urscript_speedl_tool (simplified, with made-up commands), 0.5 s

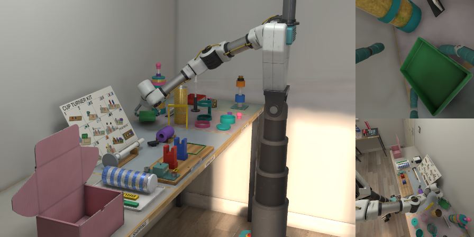R -165 807 2762, -4 61 79, 3 79 -61, 106, tips 0 -67 199, 49 26 200, -49 27 200. Base. Camera 869, 0 30 96, 100 0 0

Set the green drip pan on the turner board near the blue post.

speedl(in_tool([0.000, -0.001, -0.001, 0.00, 0.00, 0.00]), a=5)
rq_move(121)
set_thumb([0.000, 0.000, 0.000])
set_index([0.000, 0.000, 0.000])
set_middle([0.000, 0.000, 0.000])
set_base([0.000, 0.000, 0.000])
